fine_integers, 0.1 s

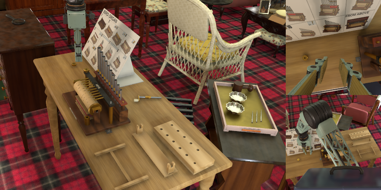R 747 325 912, -1 -1 -100, -31 -95 1, 38. Camera 295 -1013 1648, 44 69 -57, 86 -50 7
74719,32513,91196,30901,-4960,-97,3765

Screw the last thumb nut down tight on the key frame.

75167,36659,88796,31403,-673,-54,3765
